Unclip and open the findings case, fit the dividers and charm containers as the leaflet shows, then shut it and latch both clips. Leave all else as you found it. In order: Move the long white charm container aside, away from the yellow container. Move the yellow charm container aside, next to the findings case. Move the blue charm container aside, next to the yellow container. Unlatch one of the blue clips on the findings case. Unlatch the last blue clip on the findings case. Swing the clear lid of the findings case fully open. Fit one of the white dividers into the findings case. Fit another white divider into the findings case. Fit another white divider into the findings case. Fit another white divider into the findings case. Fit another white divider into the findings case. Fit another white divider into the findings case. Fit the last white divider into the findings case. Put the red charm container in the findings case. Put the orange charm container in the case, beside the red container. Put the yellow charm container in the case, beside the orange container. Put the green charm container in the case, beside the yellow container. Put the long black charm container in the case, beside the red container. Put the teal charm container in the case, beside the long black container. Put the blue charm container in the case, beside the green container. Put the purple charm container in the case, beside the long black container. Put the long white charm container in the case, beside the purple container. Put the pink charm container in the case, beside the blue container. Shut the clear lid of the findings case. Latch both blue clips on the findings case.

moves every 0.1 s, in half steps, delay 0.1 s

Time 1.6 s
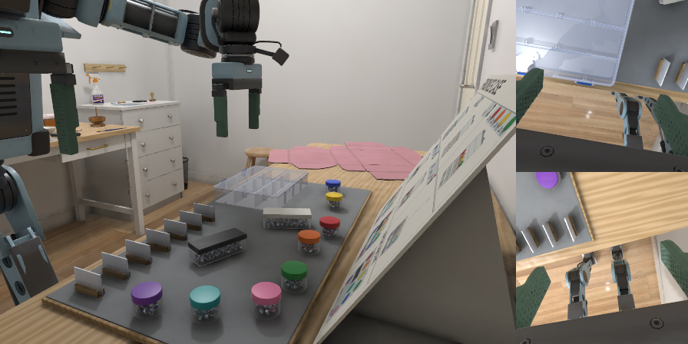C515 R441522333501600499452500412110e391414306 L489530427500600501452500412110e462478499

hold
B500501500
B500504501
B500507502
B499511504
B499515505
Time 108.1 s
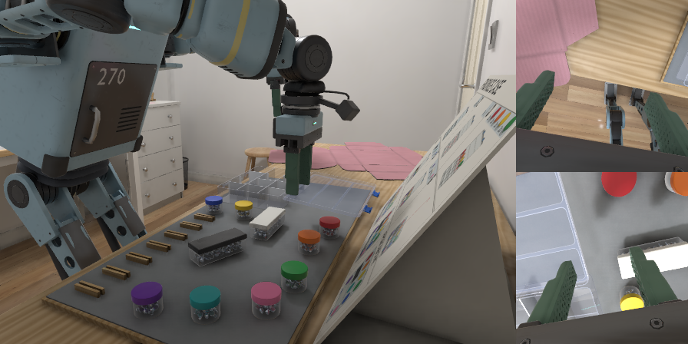C515 R519550398500600501457501410054e448475372 L517530505505600498456500410090e497470580

R556508435499498498500
R537514456
R518520477
R509514491
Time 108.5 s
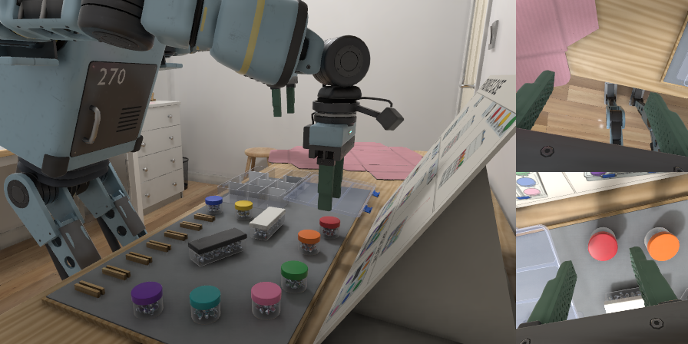C515 R529552386500600501457501410054e453480379 L517530505505600498456500410090e497470580

hold
R500500500
hold
R500504500500500500494
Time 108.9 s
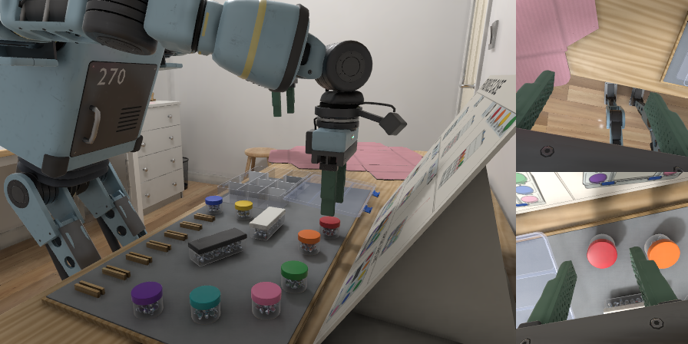C515 R530554386500600501457501410054e454481380 L517530505505600498456500410090e497470580

R498516501
R495528504500500500488
R495532504
R498526501
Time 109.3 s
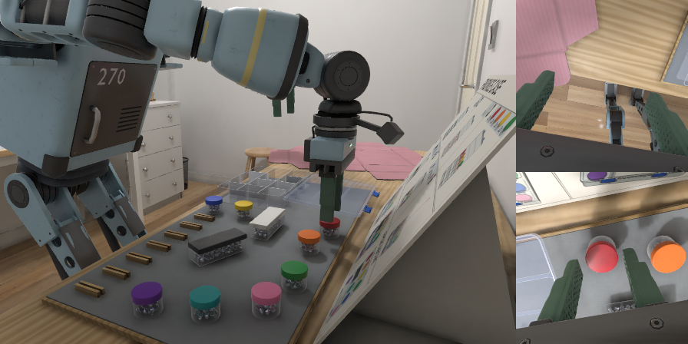C515 R529558386500600501457501410042e454484381 L517530505505600498456500410090e497470580

hold
R500504500
hold
R500500500500500500483
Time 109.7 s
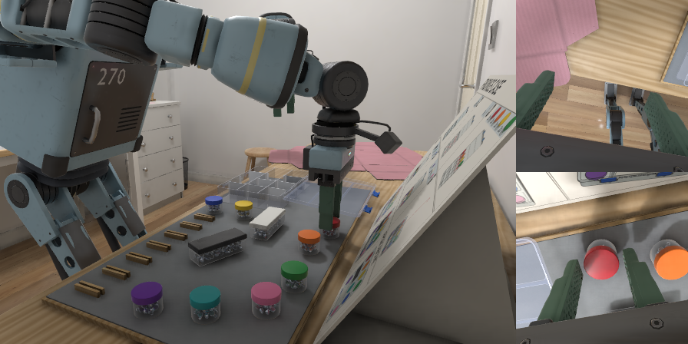C515 R529560386500600501457501410042e454485381 L517530505505600498456500410090e497470580

hold
hold
hold
R500488500
R500464500500500500490
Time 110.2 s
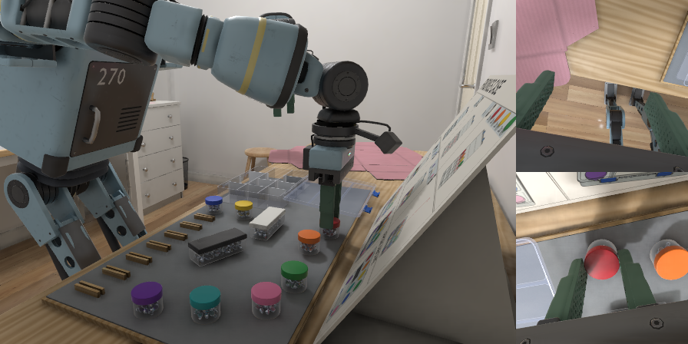C515 R529560386500600501457501410033e454485381 L517530505505600498456500410090e497470580

R499442513
R497432537e498452494
R495446568
R494474593500502500500
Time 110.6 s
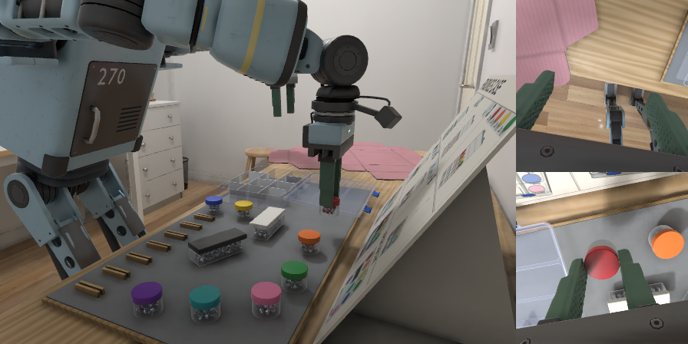C515 R529550390500600501457501410032e453478379 L517530505505600498456500410090e497470580

R491498607
R492500609500502500500
R494498611
R492498612
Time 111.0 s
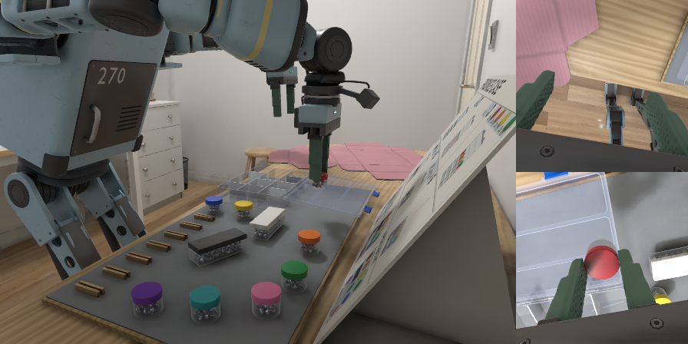C515 R527546411501600500456500410032e456474383 L517530505505600498456500410090e497470580

R494500611500502500500
R492500609
R493502606e523496560
R494504601e522496561
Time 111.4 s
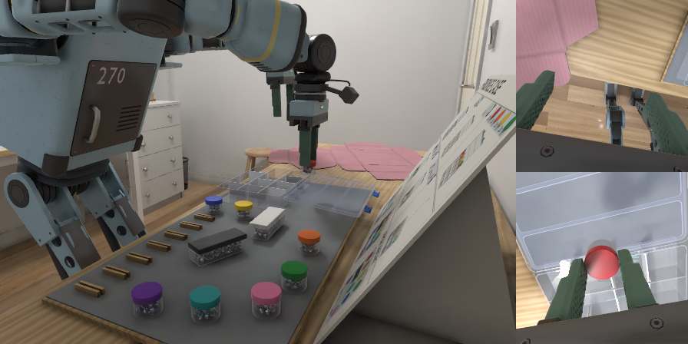C515 R525546438501600500455500411032e463474397 L517530505505600498456500410090e497470580

R494510581
R496518550500502500500
R500518520
R499512506
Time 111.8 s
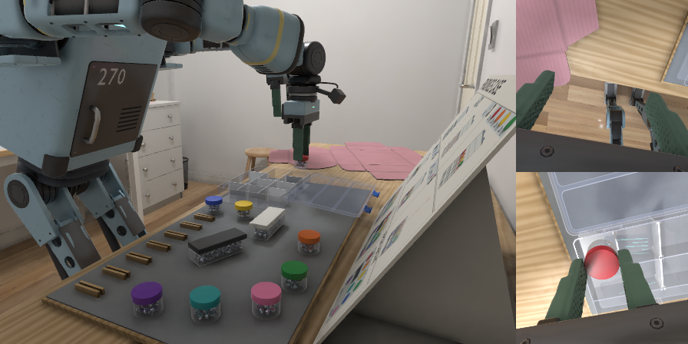C515 R524548452501600500455500411032e465475405 L517530505505600498456500410090e497470580

hold
hold
hold
R498516504
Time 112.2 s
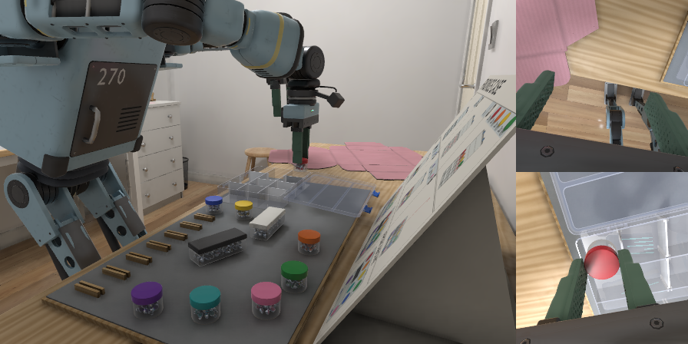C515 R524550453501600500455500411032e465476406 L517530505505600498456500410090e497470580

R495532506500498500500
R495538504
R500530500500500500510
R500518500500500500508
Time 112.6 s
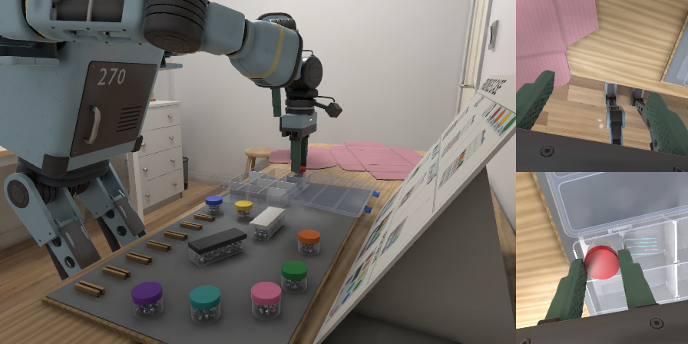C515 R524556453500600500455500411036e465480407 L517530505505600498456500410090e497470580

hold
hold
R500498500
R500478497
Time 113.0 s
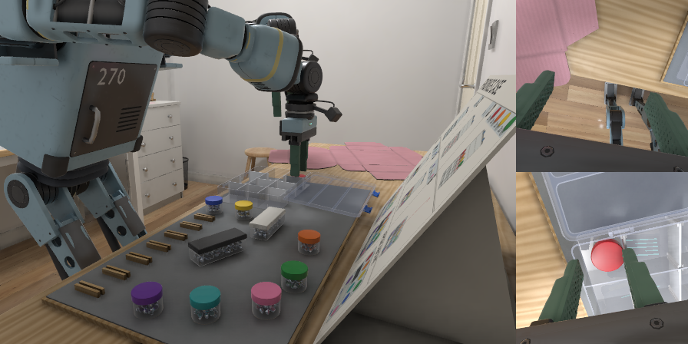C515 R523557454500600500455500411040e465480407 L517530505505600498456500410090e497470580

R501460487500500500514
R498462452
R495480417
R494492396
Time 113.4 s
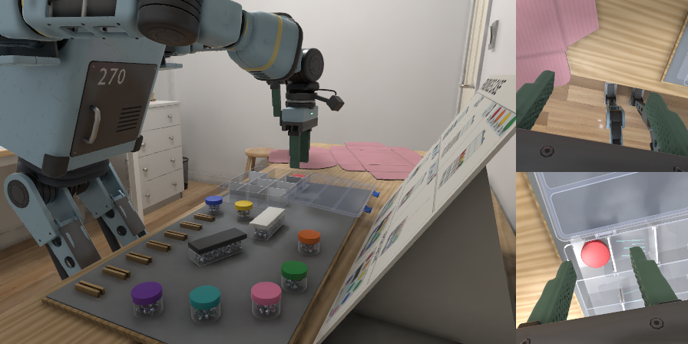C515 R523551447501600500455500411054e464476403 L517530505505600498456500410090e497470580

R493498391
R493500391500498500500
R493502394
R494500393e469494446
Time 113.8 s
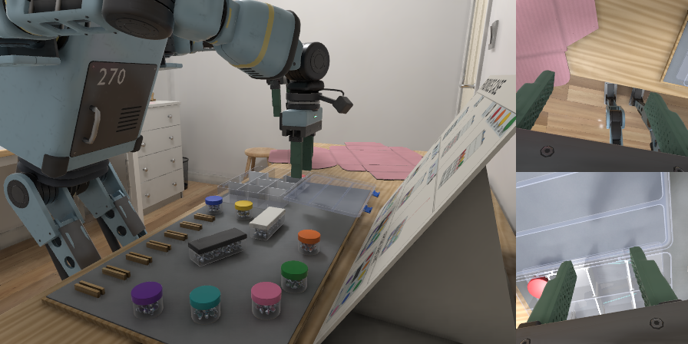C515 R522550424501600500456500410054e458475387 L517530505505600498456500410090e497470580

R494500393e472494454
R494500393
R493504391501498502500
R494502393
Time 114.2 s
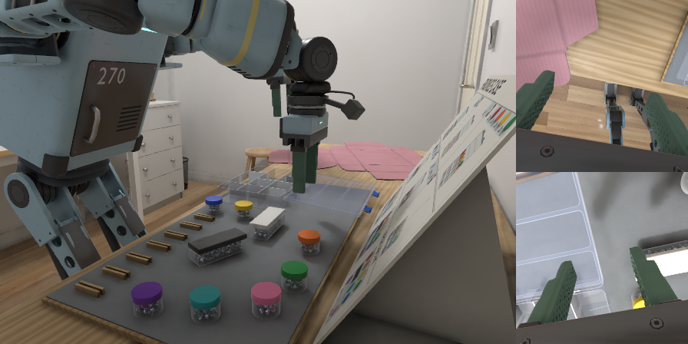C515 R520550401501600500456500410054e451475376 L517530505505600498456500410090e497470580

R495500395
R495502400
R494508410
R497516438
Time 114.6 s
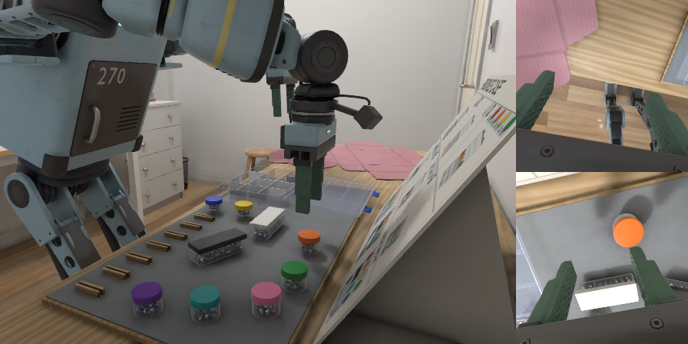C515 R519551376500600501457501410054e445477368 L517530505505600498456500410090e497470580

R498520467
R499514488
hold
hold
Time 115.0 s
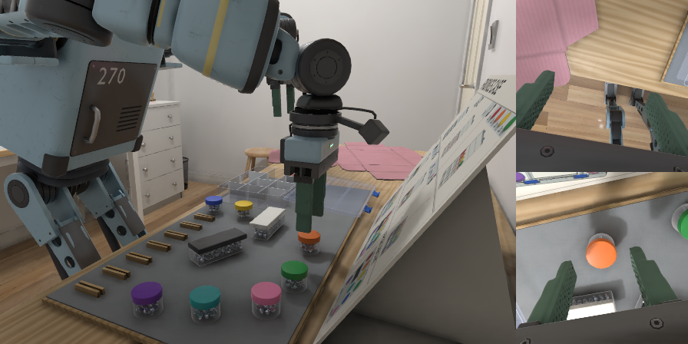C515 R519554372500600501457501410054e444479368 L517530505505600498456500410090e497470580

R500514500500500500494
R500526503500500500487
R500530503
R501524502
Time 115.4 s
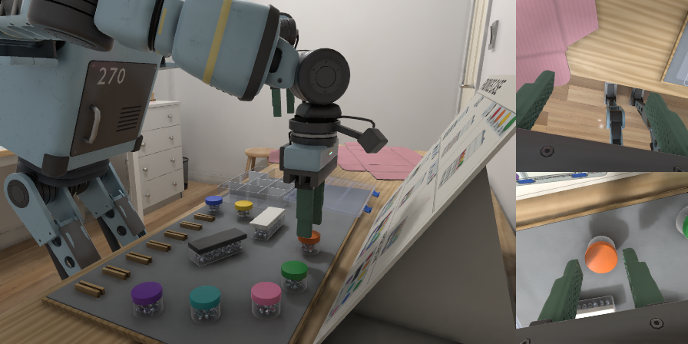C515 R519558372500600501457500410041e445481368 L517530505505600498456500410090e497470580

R500514500
hold
hold
R500500500500500500484
hold
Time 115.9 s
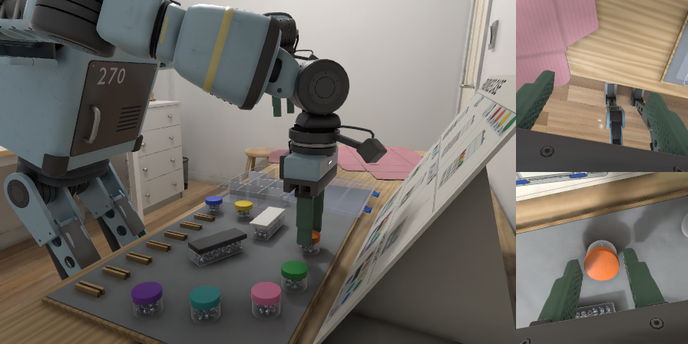C515 R519560372500600501457501410041e445482369 L517530505505600498456500410090e497470580

hold
hold
R500490500
R500470500
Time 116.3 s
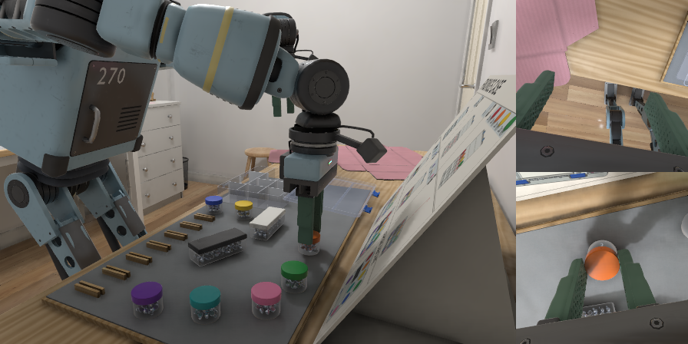C515 R519560372500600501457500410033e445482369 L517530505505600498456500410090e497470580

R500448510500500500490
R498432528e494454492
R499442553
R499470580
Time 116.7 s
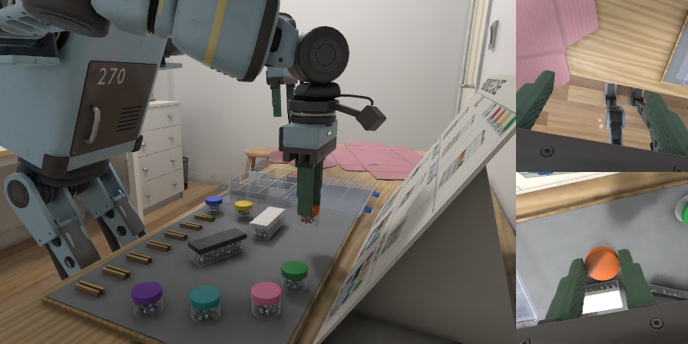C515 R519548376500600500457500410032e444476367 L517530505505600498456500410090e497470580

R500494599
R499500602500502500500
R499500602
R498500603
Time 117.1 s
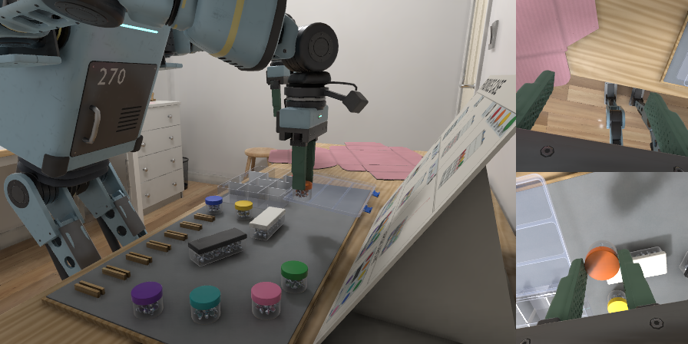C515 R518546397500600500456500410032e447473370 L517530505505600498456500410090e497470580

R499500602500500500500e529492541
R499500602e534490547
R499500602
R497504601500502500500
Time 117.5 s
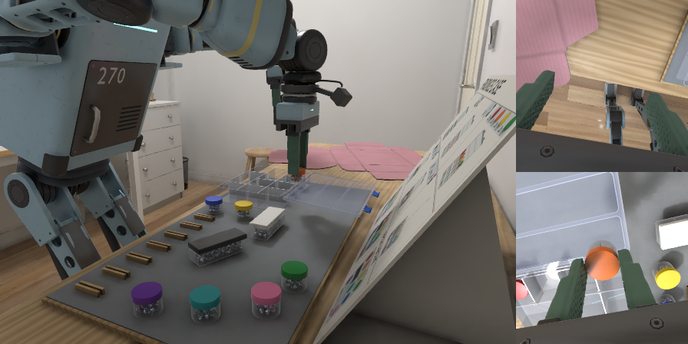C515 R518547422500600500456500410032e455471381 L517530505504600498456500410090e497470580

R499500594
R498506590
R500512572
R500518542
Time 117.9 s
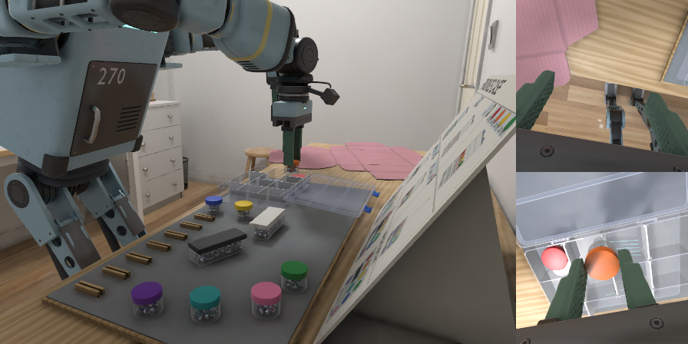C515 R518547439500600500455500410032e460472390 L517530505505600498456500410090e497470580

R500516517
R498510504
hold
hold
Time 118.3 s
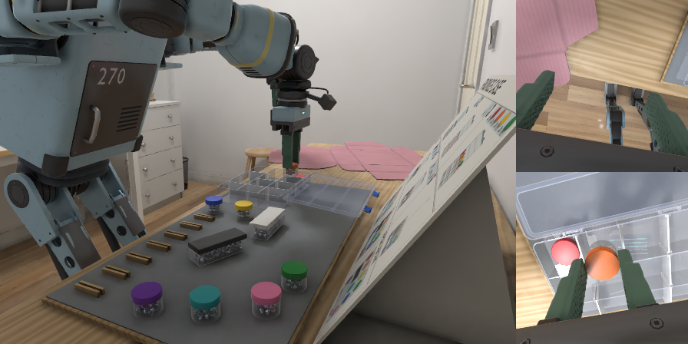C515 R518550442501600500455500411032e461474394 L517530505505600498456500410090e497470580

hold
R502516499
R503532498
R503538498
R502532499497502500510
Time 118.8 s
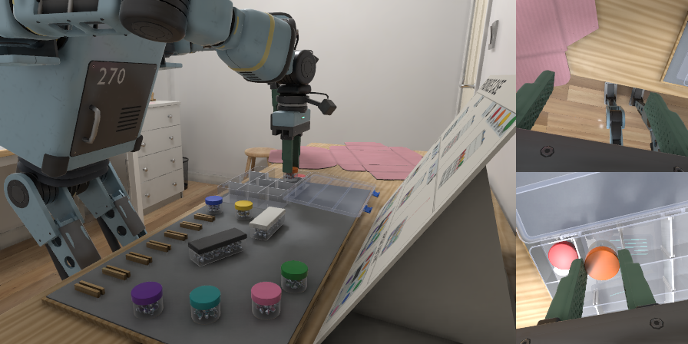C515 R518554442500600500455500411032e462477394 L517530505505600498456500410090e497470580

R500518500497502500508
R500506500500500500500
hold
R500498500
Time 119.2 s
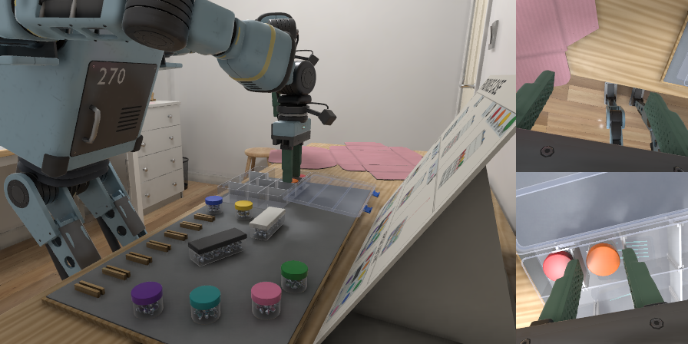C515 R518558442500600499455499411040e462479395 L517530505505600498456500410090e497470580

R499480498
R495462494500500500514
R478460466
R457472437500498500500e466468429
